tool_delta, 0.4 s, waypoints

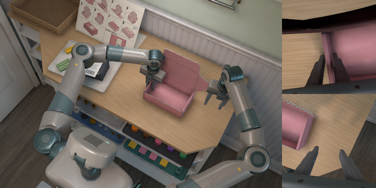R 376 1205 684, -6 100 4, 95 7 -32, 60. L 82 1340 868, -3 100 2, 85 3 -52, 24. Base. Camera 2224, 2 85 52, 100 -2 0

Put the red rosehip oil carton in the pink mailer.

R507499498495495488500 L500497429502501500500 B500500500
